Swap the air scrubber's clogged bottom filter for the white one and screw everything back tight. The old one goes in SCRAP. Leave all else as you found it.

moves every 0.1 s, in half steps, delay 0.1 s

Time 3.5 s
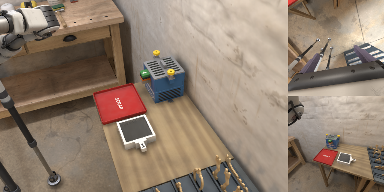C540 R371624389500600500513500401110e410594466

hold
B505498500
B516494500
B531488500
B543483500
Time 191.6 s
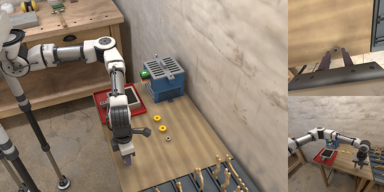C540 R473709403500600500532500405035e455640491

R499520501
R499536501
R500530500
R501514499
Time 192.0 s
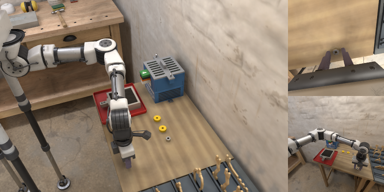C540 R473714403500600500532500405035e455643491

R500504500
hold
R500500500500500500474
R500500500
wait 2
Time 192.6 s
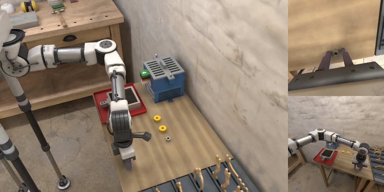C540 R473714403500600500532500405035e455644491

hold
hold
R500498503
R503482511
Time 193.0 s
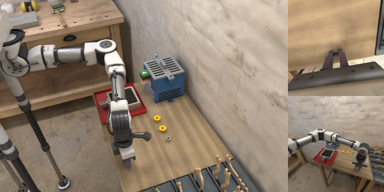C540 R473714403500600500532500405019e455644491

R508466526
R514456555e492472552
R524454585e483466575
R527456601e475470587
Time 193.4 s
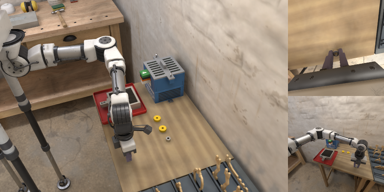C540 R475707411500600500532500405019e453638502

R527458604e471480586
R527458604e466478586
R527460604e464476576
R527460604e460482574
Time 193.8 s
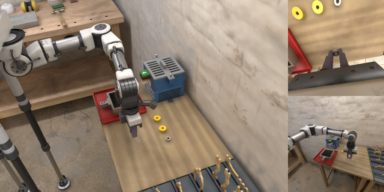C540 R481698433500600500532500405019e446634519

R529458602500500500500e459478567
R529460602e458480563
R527460604e456482558
R527460604e456484553
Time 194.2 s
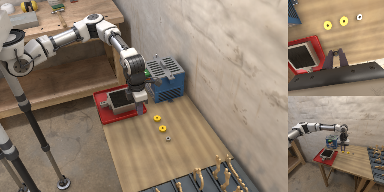C540 R487689455500600500532500405019e436630533

R527460604e459482544
R527460604e459484542
R526460602e462486536
R527462604e464486532
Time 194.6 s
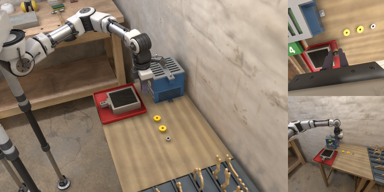C540 R493681477500600500532500405019e428627543

R529464605e470490526
R527468607e474490522
R527472607e474490519
R529474608e480490514
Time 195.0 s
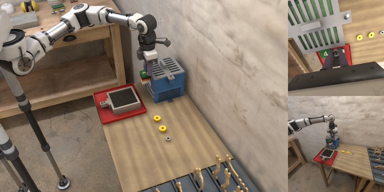C540 R499673500500600500532500405019e421624548

R529478608e487494510
R529480605e491494505
R527484601e494496503
R521496577e500498500
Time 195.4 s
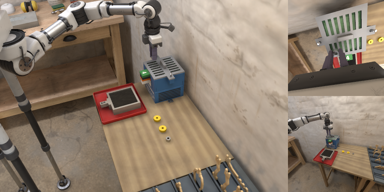C540 R505669522500600499532499405019e419623549

R513510548
R507514524
R503510509
hold
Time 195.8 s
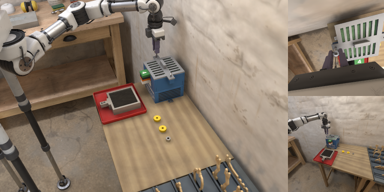C540 R507670532500600500532500405019e419624549

R500502497
hold
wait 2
R500502500
R500504500
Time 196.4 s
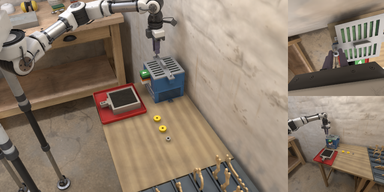C540 R507671531500600500532500405019e419625549

R500506500
R500508500
R500510500
R500510500
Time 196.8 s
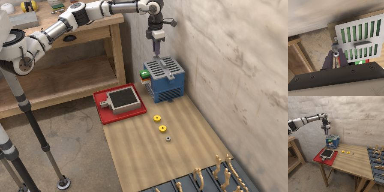C540 R507672531500600500532500405019e419625550

R500510500
R500510500
R500510500
R500510500
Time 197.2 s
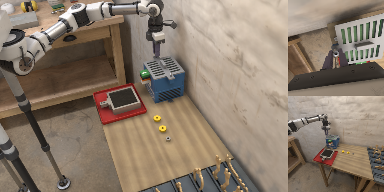C540 R507674531500600500532500405019e419627550

R500510500
R500510500
R500510500
R500510500
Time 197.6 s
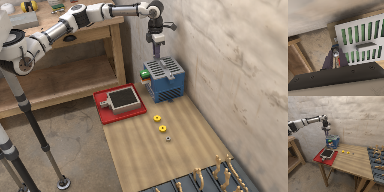C540 R507676531500600500532500405019e419628550

R500508500
hold
hold
R500500500
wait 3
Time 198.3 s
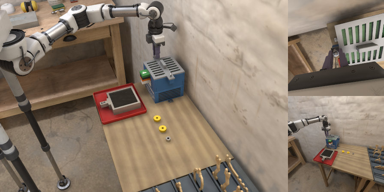C540 R507677532500600500532500405019e419628550

R500500500500500500514
hold
hold
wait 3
R500494500
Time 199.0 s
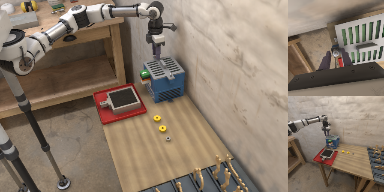C540 R507677532500600500532500405033e419628550

R500476500
R500456494
R502446479
R504456455500500500503
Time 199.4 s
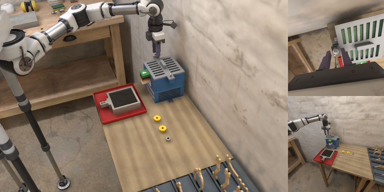C540 R507671531500600500532500405033e420625549

R506484425e520484481
R506510403e527494477
R507520394e530504474
R507524394e533510471
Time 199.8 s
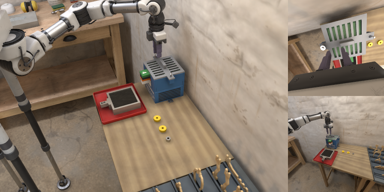C540 R508668514500600500532500405036e425624544

R508524396e540508464
R507524394e542508460
R507526394e542512457
R508532396e543516453
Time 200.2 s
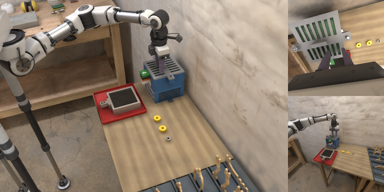C540 R510673491500600500532500405036e433626536

R508536398e538514453
R506542400e539516449
R506546403e538520447
R506550405
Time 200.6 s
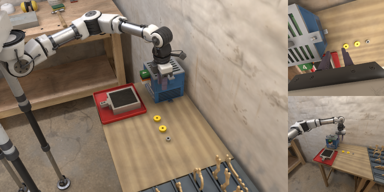C540 R511682470500600500532500405036e442629525

R506554405
R506556405
R506556405e531528434
R506554408e527522433
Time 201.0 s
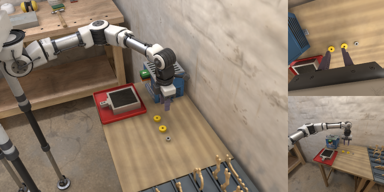C540 R513693450500600500532500405036e449636512

R506554411e526524428
R505554424e520526437
R503546448e512524455
R502534470
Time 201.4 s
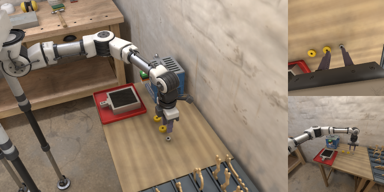C540 R514704432500600500532500405036e453641499

R500520489
R501510499
hold
hold
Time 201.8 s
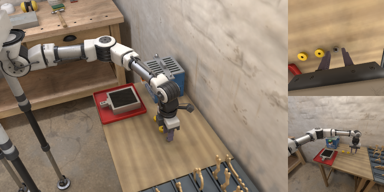C540 R514708430500600500532500405036e454643497

hold
hold
R500500500
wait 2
R499520499
R499536499
R499532499501500501500
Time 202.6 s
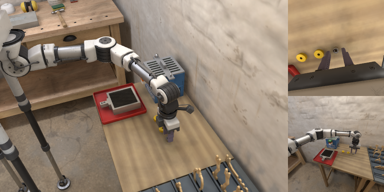C540 R514713430500600500532500405036e453645497

R500514500
hold
hold
R500500500500500500473
hold
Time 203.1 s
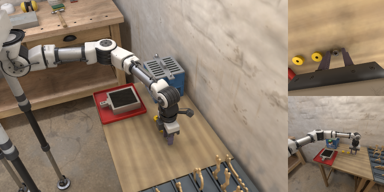C540 R514714430500600500532500405036e454646497

hold
hold
hold
hold
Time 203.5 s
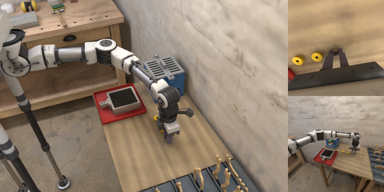C540 R514714430500600500532500405019e454646497

R500498503
R500482508
R502462520
R506442544e494466534
R510434568e488460551
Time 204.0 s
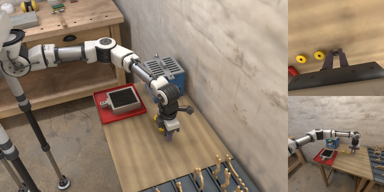C540 R514709432500600500532500405019e453642501

R511430581e483460555
R511430584e479466556
R511430584e479468550
R511430584e478464546
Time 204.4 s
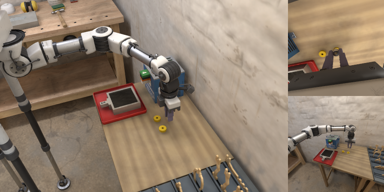C540 R516694450500600500532500405019e449634512

R511432587500500500500e478466543
R511432587e476464539
R511434587
R511436587
